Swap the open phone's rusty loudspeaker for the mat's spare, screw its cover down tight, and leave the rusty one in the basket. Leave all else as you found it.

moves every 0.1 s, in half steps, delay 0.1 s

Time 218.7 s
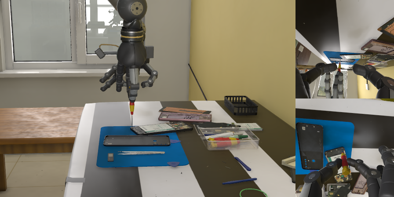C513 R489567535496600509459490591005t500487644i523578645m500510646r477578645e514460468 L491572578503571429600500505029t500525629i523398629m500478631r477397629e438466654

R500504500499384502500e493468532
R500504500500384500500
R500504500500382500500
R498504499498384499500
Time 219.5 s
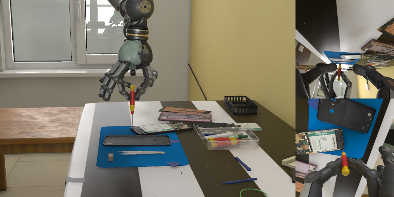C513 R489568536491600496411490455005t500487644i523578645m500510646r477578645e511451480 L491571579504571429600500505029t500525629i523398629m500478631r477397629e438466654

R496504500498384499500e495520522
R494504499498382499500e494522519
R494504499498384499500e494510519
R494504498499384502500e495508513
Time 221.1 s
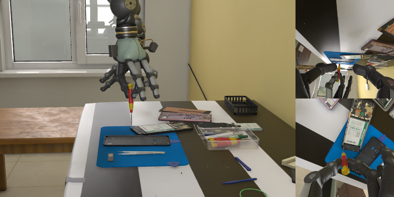C513 R488566536505600492555491417005t500487644i523578645m500510646r477578645e510459483 L491572579504571429600500505029t500525629i523398629m500478631r477397629e438467654

R502500496501614498500e503504493 Le505496498
R501498498503612499500e504500491
R501498498503612499500e505506487
R501498498501614498500e506512481
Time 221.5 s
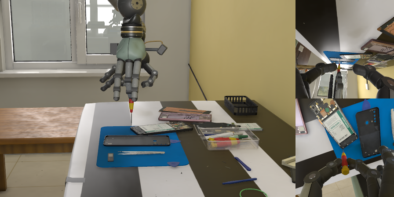C513 R489566536497600491463491407005t500487644i523578645m500510646r477578645e511461480 L491572578504571429600500505029t500525629i523398629m500478631r477397629e438466654

R501498498500616500500e507510473
R500500496502614501500
R500498496503614499500e509504469
R498498495501614498500
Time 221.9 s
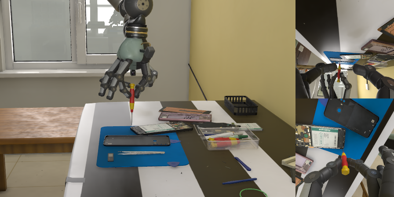C513 R489566536491600496410491458005t500487644i523578645m500510646r477578645e512464475 L491571579504571429600500505029t500525629i523398629m500478631r477397629e438467654

R498498495501612498500e506520466
R497500497500614500500
R497498497500616500500e504510476
R497500497501614498500
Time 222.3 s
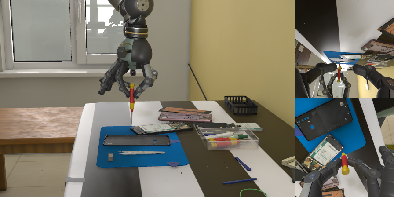C513 R489566535491600503409491541005t500487644i523578645m500510646r477578645e514468468 L491572578504571429600500505029t500525629i523398629m500478631r477397629e438466654

R497498497501614498500e501522477
R495498496502614501500
R495498496500614500500e499516493
R496500498501610498500e499494513
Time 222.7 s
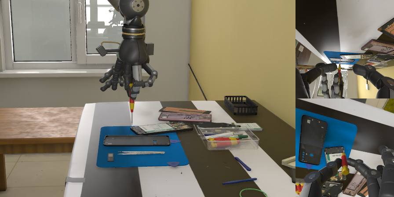C513 R489566535497600509472491595005t500487644i523578645m500510646r477578645e514472463 L491571578504571429600500505029t500525629i523398629m500478631r477397629e438466654

R496498498501610498500
R496498498500608500500e498490521
R496498498500608500500
R498498499501572498500e497498516
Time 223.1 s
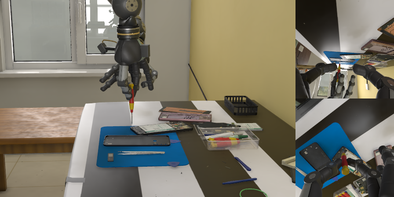C513 R489566535504600508551491586005t500487644i523578645m500510646r477578645e514471466 L491571578504571429600500505029t500525629i523398629m500478631r477397629e438466654

R496498498500528500500
R499498497500506500500
hold
hold
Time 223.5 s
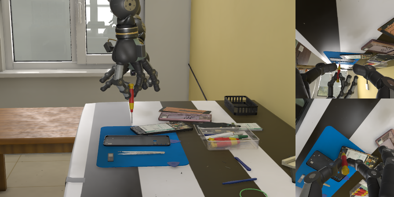C513 R489566535506600506569491572005t500487644i523578645m500510646r477578645e513471468 L491572578504571429600500505029t500525629i523398629m500478631r477397629e438466654

R498502499
R498508499e500494504
R497510497e499490506
R499508497e501484507
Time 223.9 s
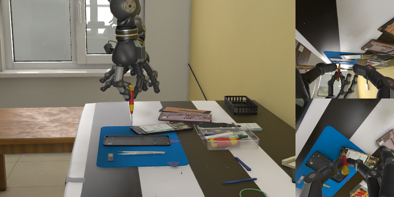C513 R488567535506600506569491572005t500487644i523578645m500510646r477578645e513470469 L491571578504571429600500505029t500525629i523398629m500478631r477397629e438466654

R499506497
hold
hold
hold
R500504496500452500500
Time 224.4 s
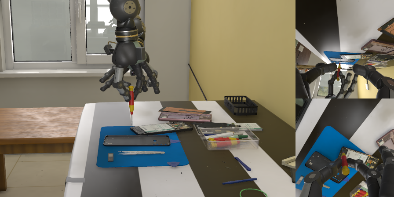C513 R488567535506600507569491572005t500487644i523578645m500510646r477578645e513468469 L491571578504571429600500505029t500525629i523398629m500478631r477397629e438466654

R500504496500404500500e504478491
R502504496500388500500
R502504496499384502500
R502504496497382501500e500468511
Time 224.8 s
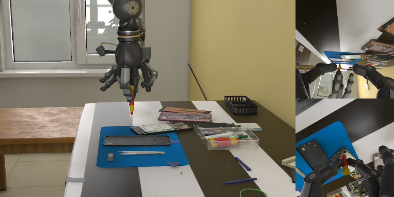C513 R489567535501600509510491599005t500487644i523578645m500510646r477578645e514463468 L491571578503571429600500505029t500525629i523398629m500478631r477397629e438466654

R501504498500384500500
R500504500499384502500e497466523
R503504499499382502500
R503504499500384500500
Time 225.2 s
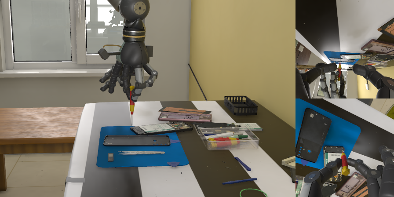C513 R489567535495600507439491579005t500487644i523578645m500510646r477578645e514457471 L491571578504571429600500505029t500525629i523398629m500478631r477397629e438466654

R500504500500386500500e486466542
R497504501498384499500e487482540
R497502501498384499500e490510528
R496504498499384502500e494520519 Le500502500
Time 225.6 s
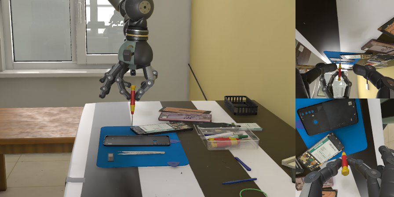C513 R489567536492600500400492505005t500487644i523578645m500510646r477578645e511450478 L491571578504571429600500505029t500525629i523398629m500478631r477397629e438466654

R496504498499384502500e493518521
R496504498498384499500e491512527
R496504500498384499500e492516523
R496504500500382500500e493518517
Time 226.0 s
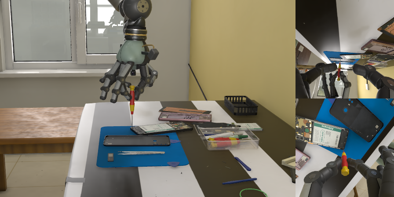C513 R489568536495600493440492421005t500487644i523578645m500510646r477578645e510453483 L491572578503571429600500505029t500525629i523398629m500478631r477397629e438466654

R494504498499384502500e499516508
R495504496500384500500e499524502
R495504496500384500500e499514502
R495504496498382499500e501510503
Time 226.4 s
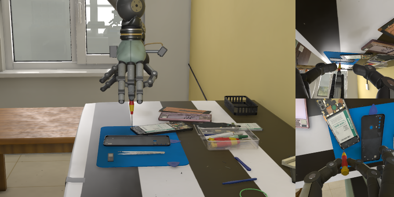C513 R489568536501600492510492401005t500487644i523578645m500510646r477578645e509455484 L491572578503571429600500505029t500525629i523398629m500478631r477397629e438466654

R495504496498382499500e499502502
R495504496499384502500e503504493
R498502495499392502500e505500487
R498498495500432500500
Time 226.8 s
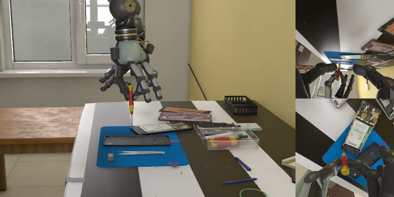C513 R488567536508600496587491452005t500487644i523578645m500510646r477578645e510455483 L491571579504571429600500505029t500525629i523398629m500478631r477397629e438466654

R497494497500482500500
R498492499500542500500
R497490501502590501500
R500494500502610501500e502520501
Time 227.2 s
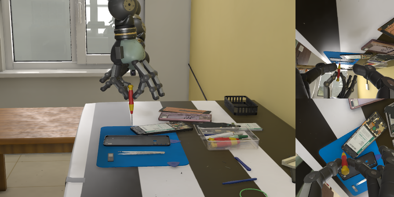C513 R488567535508600497590491457005t500487644i523578645m500510646r477578645e510455482 L491572578503571429600500505029t500525629i523398629m500478631r477397629e438466654

R500498500501616498500
R500498500501614498500
R500498500501616498500e501510492
R501498498501614498500t500519491m500471483
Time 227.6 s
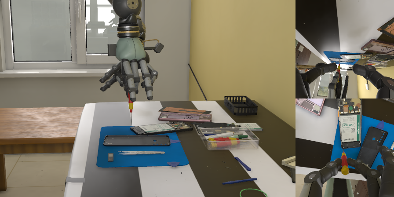C513 R488566536503600492527492404005t500487644i523578645m500510646r477578645e511461481 L491571578504571429600500505029t500525629i523398629m500478631r477397629e438466654

R501498498501614498500e504500486
R500500496502614501500e507504483
R502498496503614499500e508510477
R499498497501616498500e507508475
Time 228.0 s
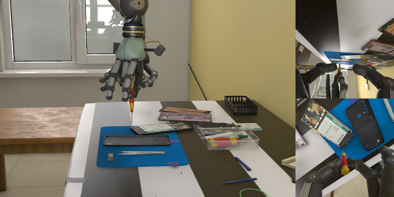C513 R489566536495600494437492423006t500487644i523578645m500510646r477578645e512462477 L491572578504571429600500505029t500525629i523398629m500478631r477397629e438466654

R500498496500616500500
R500500496502614501500e507518468
R500500496501614498500e506506476
R498498495501614498500
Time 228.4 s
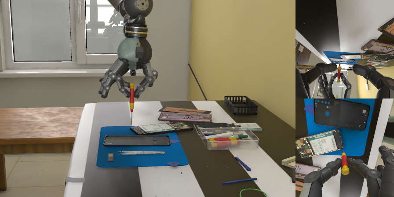C513 R489566535492600499401492488006t500487644i523578645m500510646r477578645e513465472 L491571578504571429600500505029t500525629i523398629m500478631r477397629e438466654

R494498498501614498500
R497498497502614501500e501526478
R497500497502616501500e502504486
R497498497501616498500
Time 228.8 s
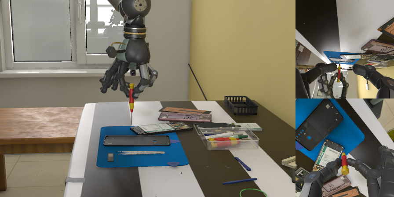C513 R489566535494600505426492567006t500487644i523578645m500510646r477578645e514469466 L491571578504571429600500505029t500525629i523398629m500478631r477397629e438466654

R497498497500614500500e497518497
R496498498500612500500e498506504
R496498498501612498500e499494513
R496498498501610498500e498490519
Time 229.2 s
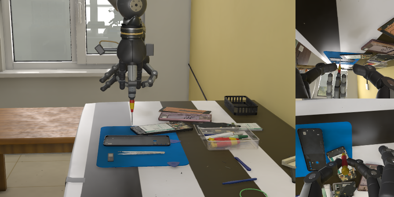C513 R489566535499600508502492600006t500487644i523578645m500510646r477578645e514471465 L491571578504571429600500505029t500525629i523398629m500478631r477397629e438466654

R496498498500606500500e498492521
R498498499500572500500
R498498499501530498500
hold
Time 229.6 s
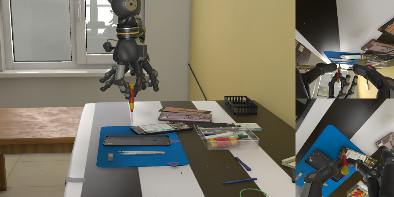C513 R489566535505600506567493574006t500487644i523578645m500510646r477578645e513470468 L491572579504571429600500505029t500525629i523398629m500478631r477397629e438466654

R497500497500500500500
hold
hold
R497502497e501490503
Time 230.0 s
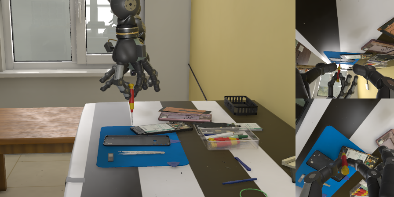C513 R489566535505600506569492572006t500487644i523578645m500510646r477578645e513470469 L491571578504571429600500505029t500525629i523398629m500478631r477397629e438466654

R495508496e500490504
R496510498e499490506
R498508499e501486507
hold
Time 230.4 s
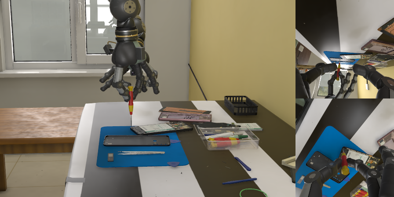C513 R488568535505600506569492572005t500487644i523578645m500510646r477578645e513468470 L491571578503571429600500505029t500525629i523398629m500478631r477397629e438466654

R499502497
R499502497
hold
R499500497
R499494497
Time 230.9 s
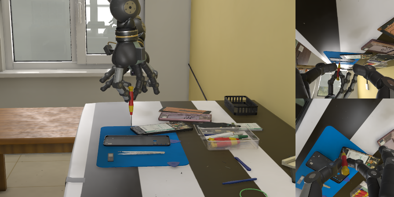C513 R488568535505600506569492572005t500487644i523578645m500510646r477578645e513467470 L491571578504571429600500505029t500525629i523398629m500478631r477397629e438466654

R499490497
R498490499
hold
hold
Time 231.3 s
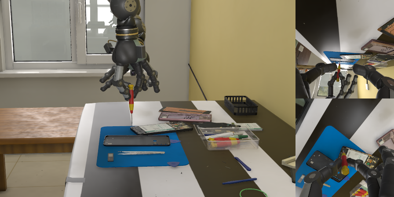C513 R488566535505600506569492572006t500487644i523578645m500510646r477578645e513466470 L491572578503571429600500505029t500525629i523398629m500478631r477397629e438466654

hold
R499502497
R499506497
R498508499
R498506499
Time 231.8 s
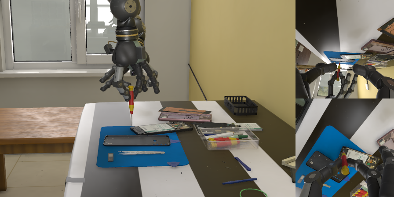C513 R488567535505600506569492572005t500487644i523578645m500510646r477578645e513466470 L491571578504571429600500505029t500525629i523398629m500478631r477397629e438466654

hold
R499504497
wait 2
R499504497500454500500
R501504498500406500500e503478493
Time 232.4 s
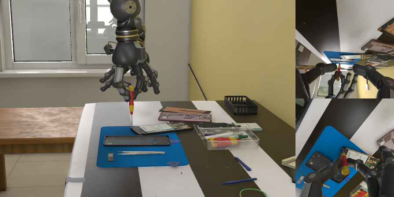C513 R488567535505600506566492575005t500487644i523578645m500510646r477578645e513466470 L491572578504571429600500505029t500525629i523398629m500478631r477397629e438466654

R502504496499386502500
R503504497499384502500e502468501
R503504497500382500500
R503504499500382500500e496462520
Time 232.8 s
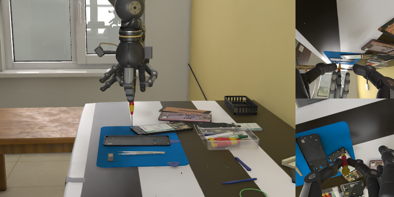C513 R489567535499600508488492599005t500487644i523578645m500510646r477578645e514459470 L491572578503571429600500505029t500525629i523398629m500478631r477397629e439466654

R500504500499384502500
R500504500497384501500
R500504500500384500500e490464535
R500504500500384500500e488480534
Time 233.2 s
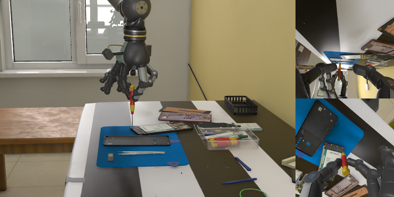C513 R489567535494600504424493564005t500487644i523578645m500510646r477578645e513453474 L491571578504571429600500505029t500525629i523398629m500478631r477397629e438466654

R498504499500384500500e492502523
R496502498499384502500e495514517
R498504499499382502500e493516521
R496504500498384499500e492520523
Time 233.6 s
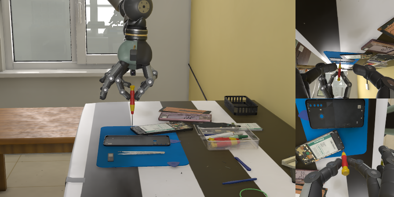C513 R489567536492600499402492484005t500487644i523578645m500510646r477578645e511450479 L491571578504571429600500505029t500525629i523398629m500478631r477397629e438466654

R496504500498386499500e493520521
R496504500500384500500e496518514
R496504498500382500500e493510517
R495504496500384500500e496516509
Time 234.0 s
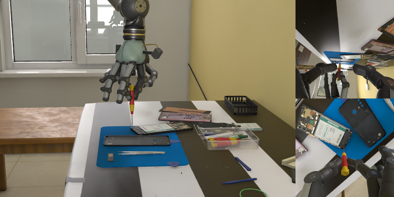C513 R489567536496600493449493415005t500487644i523578645m500510646r477578645e510453483 L491571579504571429600500505029t500525629i523398629m500478631r477397629e438466654

R495502496498384499500e501522503
R495504496498384499500e502524501
R494504498499384502500m500472484
R495504496499384502500e501502498
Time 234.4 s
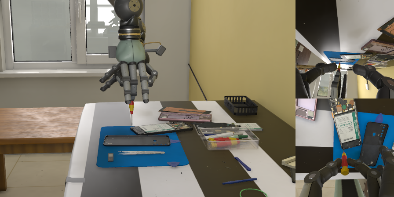C513 R488567536503600493531492405005t500487644i523578645m500510645r477578645e510456483 L491572578504571429600500505029t500525629i523398629m500478631r477397629e438466654

R496504494500382500500e504506491
R496502494500392500500e506512485
R500498496500430500500
R499494497500484500500
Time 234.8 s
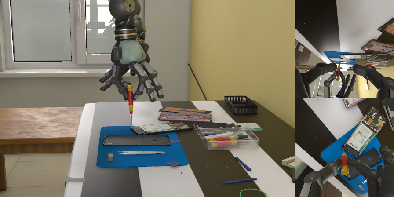C513 R488567536507600498592492461005t500487644i523578645m500510646r477578645e510456482 L491571578504571429600500505029t500525629i523398629m500478631r477397629e438466654

R498492499500544500500
R497490501500590500500
R500494500503610499500e500522500
R500498500501614498500
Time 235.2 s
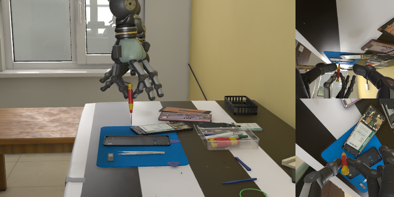C513 R488566536506600496580493440005t500487644i523578645m500510646r477578645e511458481 L491572579504571429600500505029t500525629i523398629m500478631r477397629e438466654

R500498500501614498500e498508504
R499498497503614499500
R501498498503616499500e503502493
R501498498502616501500e503502493
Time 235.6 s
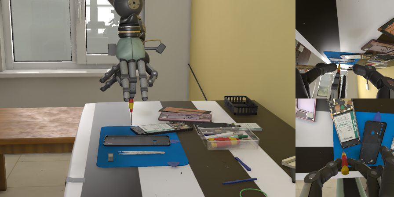C513 R488566536501600493507493401005t500487644i523578645m500510646r477578645e511461480 L491572578503571429600500505029t500525629i523398629m500478631r477397629e438466654

R501498498500614500500e504504486
R501500498501614498500e504508485
R500500496501614498500
R500498496503616499500e507508473
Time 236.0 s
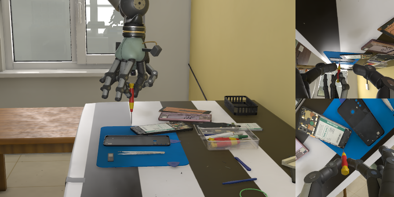C513 R489566536496600495429493430005t500487644i523578645m500510646r477578645e512462477 L491572578503571429600500505029t500525629i523398629m500478631r477397629e438466654

R499498497503614499500e507502475
R499498497500616500500
R497498497500614500500e504512480
R498498495500614500500e503506482
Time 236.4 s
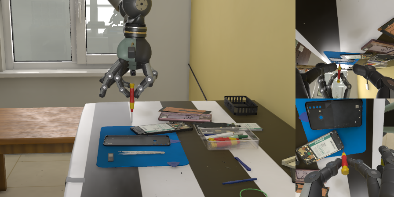C513 R489566536493600500401493509005t500487644i523578645m500510646r477578645e513465471 L491572578503571429600500505029t500525629i523398629m500478631r477397629e438466654

R500498496501614498500
R497500497501614498500
R495500496501614498500e501506492
R494498498503614499500e501498498
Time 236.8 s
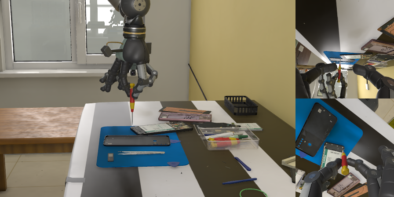C513 R489566535496600505442493581005t500487644i523578645m500510646r477578645e514470466 L491571578504571429600500505029t500525629i523398629m500478631r477397629e438466654

R496498498502614501500
R497498497502610501500e497502507
R497498497500610500500e497494516
R498498499501608498500e498490521
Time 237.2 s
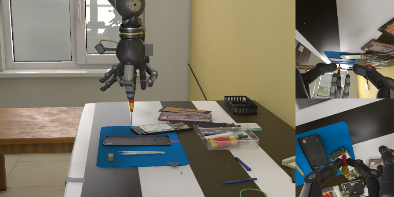C513 R489566535501600507522493597005t500487644i523578645m500510646r477578645e514470466 L491571578504571429600500505029t500525629i523398629m500478631r477397629e438466654

R496500498500572500500e499484517
R498498499500530500500
hold
hold
